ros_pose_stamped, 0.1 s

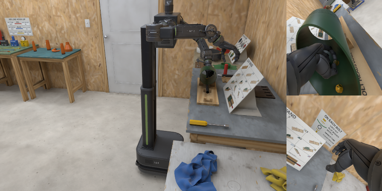R 461 -438 1251, 21 0 -98, 98 1 21, 45, tips 12 11 105, 18 67 105, 3 68 105, -11 68 102, -23 70 92. L 381 69 944, 0 0 -100, -31 95 0, 1, tips 9 -29 90, 20 -48 92, 6 -37 59, -8 -34 53, -18 -34 47. Base. Camera 270 -1672 1595, -23 87 -43, 97 24 -3
right_pose: {position: {x: 0.4607, y: -0.4377, z: 1.2514}, orientation: {x: 0.701, y: 0.705, z: 0.074, w: 0.075}}
right_gripper: {position: 0.0446}
right_thumb: {thumb_x: 0.0124, thumb_y: 0.0106, thumb_z: 0.1047}
right_index: {index_x: 0.0177, index_y: 0.0675, index_z: 0.1055}
right_middle: {middle_x: 0.0030, middle_y: 0.0682, middle_z: 0.1053}
right_ring: {ring_x: -0.0106, ring_y: 0.0685, ring_z: 0.1023}
right_little: {little_x: -0.0234, little_y: 0.0697, little_z: 0.0917}
left_pose: {position: {x: 0.3809, y: 0.0686, z: 0.9439}, orientation: {x: 0.155, y: -0.988, z: 0.002, w: 0.000}}
left_gripper: {position: 0.0008}
left_thumb: {thumb_x: 0.0088, thumb_y: -0.0292, thumb_z: 0.0901}
left_index: {index_x: 0.0203, index_y: -0.0478, index_z: 0.0918}
left_middle: {middle_x: 0.0056, middle_y: -0.0374, middle_z: 0.0589}
left_ring: {ring_x: -0.0079, ring_y: -0.0336, ring_z: 0.0530}
left_little: {little_x: -0.0180, little_y: -0.0341, little_z: 0.0470}
base: {forward: 0.0000, left: 0.0000, turn_left: 0.000}

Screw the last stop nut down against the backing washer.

right_pose: {position: {x: 0.4611, y: -0.4375, z: 1.2513}, orientation: {x: 0.701, y: 0.705, z: 0.074, w: 0.075}}
right_gripper: {position: 0.0445}
right_thumb: {thumb_x: 0.0124, thumb_y: 0.0107, thumb_z: 0.1047}
right_middle: {middle_x: 0.0030, middle_y: 0.0680, middle_z: 0.1053}
right_ring: {ring_x: -0.0106, ring_y: 0.0683, ring_z: 0.1023}
left_pose: {position: {x: 0.3813, y: 0.0689, z: 0.9425}, orientation: {x: 0.155, y: -0.988, z: 0.002, w: 0.000}}
left_gripper: {position: 0.0018}
left_thumb: {thumb_x: 0.0048, thumb_y: -0.0272, thumb_z: 0.0901}
left_index: {index_x: 0.0253, index_y: -0.0498, index_z: 0.0918}
left_middle: {middle_x: 0.0056, middle_y: -0.0374, middle_z: 0.0586}
left_ring: {ring_x: -0.0079, ring_y: -0.0336, ring_z: 0.0532}
left_little: {little_x: -0.0179, little_y: -0.0341, little_z: 0.0466}
base: {forward: -0.0001, left: 0.0000, turn_left: 0.000}
